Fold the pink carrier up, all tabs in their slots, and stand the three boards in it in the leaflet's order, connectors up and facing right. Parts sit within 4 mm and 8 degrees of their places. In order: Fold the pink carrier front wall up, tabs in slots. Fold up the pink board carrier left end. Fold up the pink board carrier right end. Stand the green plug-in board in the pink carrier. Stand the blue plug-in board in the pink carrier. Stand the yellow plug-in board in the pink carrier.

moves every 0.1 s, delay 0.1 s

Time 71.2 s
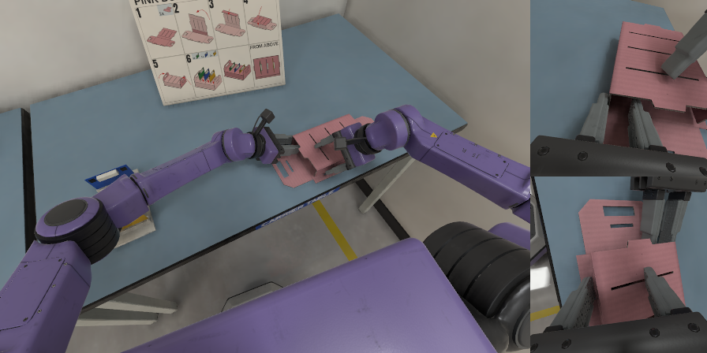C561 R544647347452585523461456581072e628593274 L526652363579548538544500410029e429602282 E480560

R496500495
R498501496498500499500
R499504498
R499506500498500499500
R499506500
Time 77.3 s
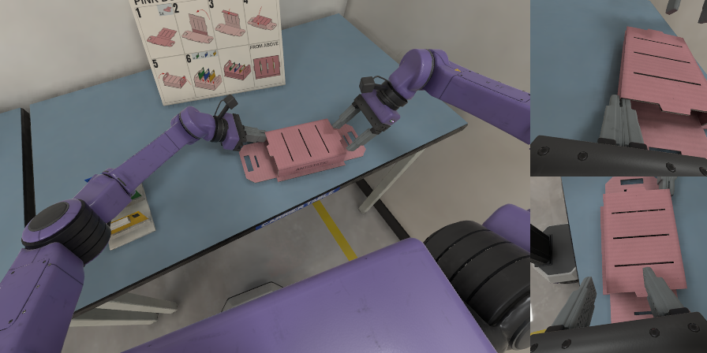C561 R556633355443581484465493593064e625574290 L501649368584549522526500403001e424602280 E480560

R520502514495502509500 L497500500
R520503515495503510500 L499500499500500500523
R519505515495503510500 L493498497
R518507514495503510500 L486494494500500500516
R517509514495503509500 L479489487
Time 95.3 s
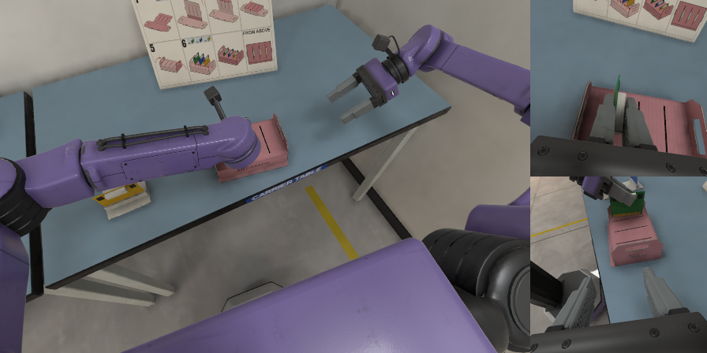C561 R547617363422557476471500596064e620569300 L479629359479566572596499529015e415577284 E480560

hold
hold
hold
L500504500
L500507501
L499509502501500501500
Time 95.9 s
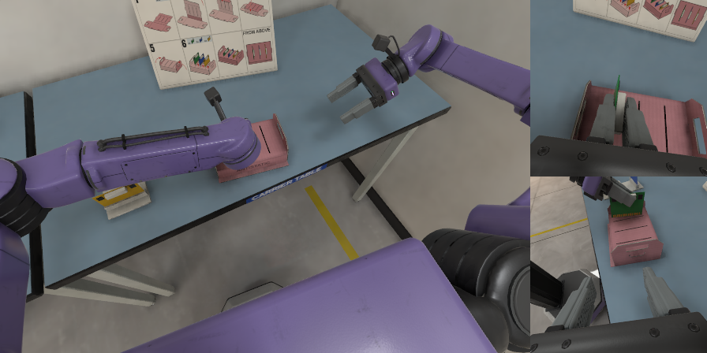C561 R547617363422557476471500596064e620569300 L479630359479566572596499529015e416577284 E480560

L499507502
L499506501504500502500
L500506499506500502500
L501504498506500501500
L501502498
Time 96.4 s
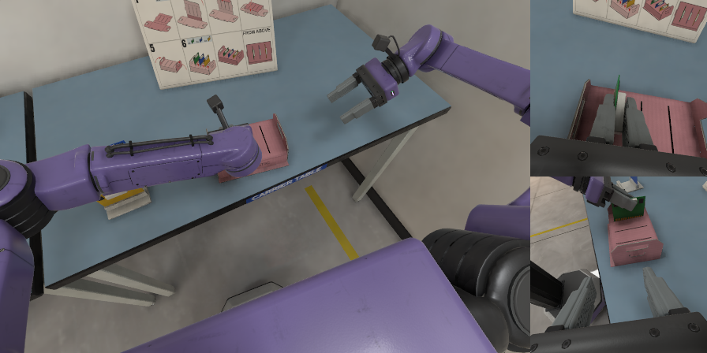C561 R547617363422557476471500596064e620569300 L478633359477561576596500529015e416579284 E480560

hold
hold
hold
L500505499502500501500
L500511498503500501500
L500517498503500501500
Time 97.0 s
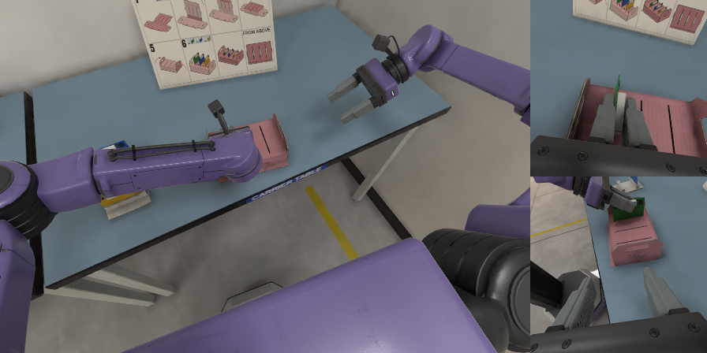C561 R547617363422557476471500596064e620569300 L479635358477559578596499529015e417580284 E480560

L500518499
L500516500
L500511500
L500505500
L500502499500500500516
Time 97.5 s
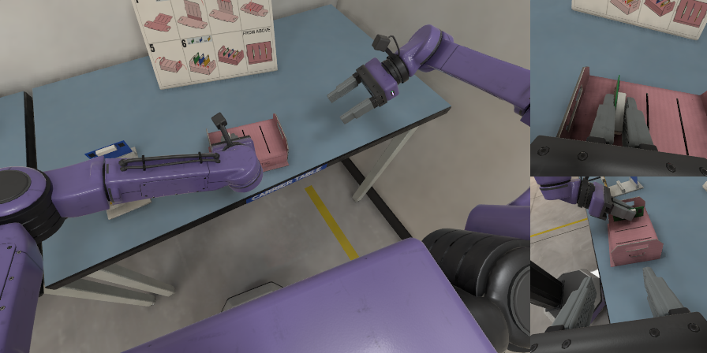C561 R547617363422557476471500596064e620569300 L479641358477557579596500529015e418583284 E480560

hold
hold
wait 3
L500491499
L501481497
L501469494
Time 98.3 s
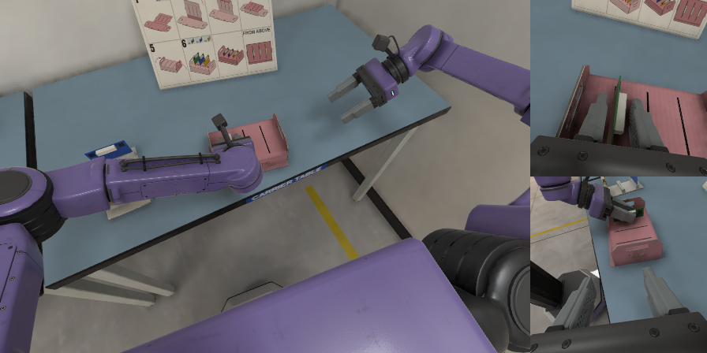C561 R547617363422557476471500596064e620569300 L479639358477557579596500529031e417582284 E480560

L501464493
L496465494
L489470497
R500500500 L479476498499503501500
L472480499497508501503
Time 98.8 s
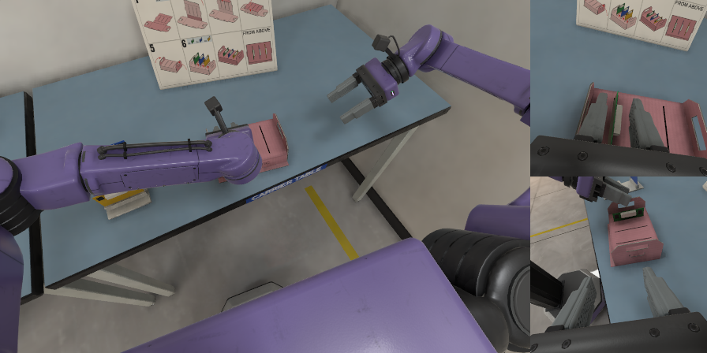C561 R547617363421557476471500596064e619569300 L477625356477557579596500528031e412573282 E480560

L467485498495513502500
L465488498493517503500
L465492497492520503500
L465494497492521503500e458503463
L465495497492521503500e463503463
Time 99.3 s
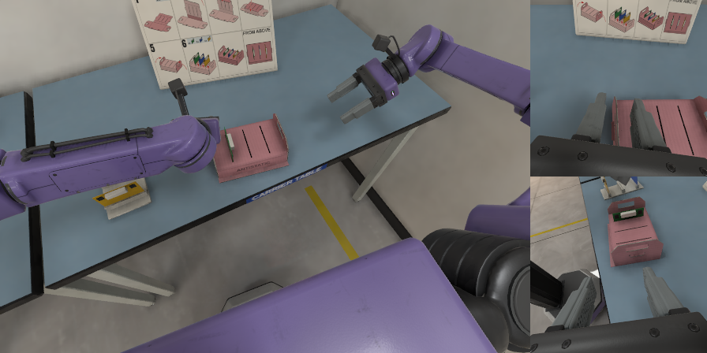C561 R547617363421557476471500596064e620569300 L462619355493564576600505505034e393572269 E480560

L464496497492520503500
L463497496492520504503
L463498496492521504500
L463499496492521503500
L463499495492521503500
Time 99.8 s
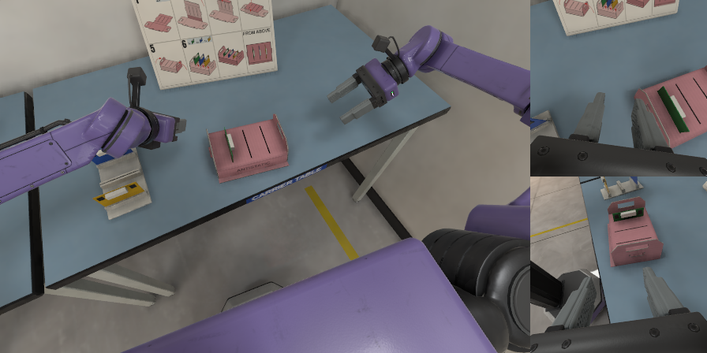C561 R547618364421557476471500596064e620569300 L446618353512573567595510472037e381571254 E480560

L463500495492521503500
L463500495492521503500
L463501495492521503500
L463502494492521503500
L464503494492521504500
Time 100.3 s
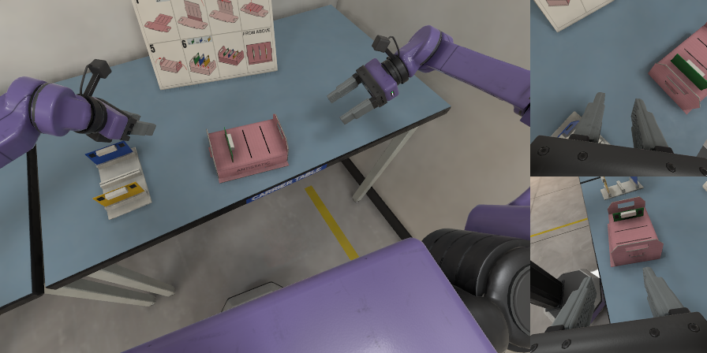C561 R547618364422557476471500596064e620569300 L429618351528582550581508442037e378569247 E480560

L463503494492521504500
L463504494492521504500
L462505494492521503500
L463506494492520503500
L463507495493518503500
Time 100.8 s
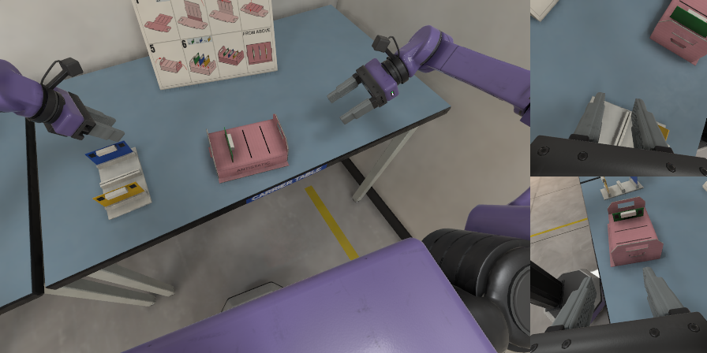C561 R547618364422557476471500596064e620569300 L412620348536588529557503418037e379568250 E480560

L466508496496512502500
L470509497498506501500
L478511498
L485512499
L492509499500500501500
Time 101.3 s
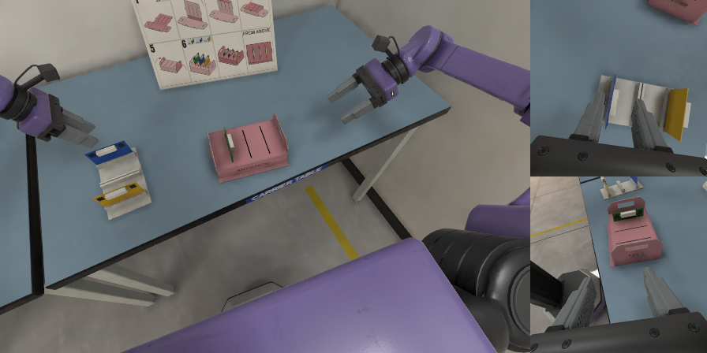C561 R547618364422557476471500596064e620569300 L398624347538590519545500411037e381569253 E480560

hold
hold
L500500500
hold
L500501501
L502506501501500500500
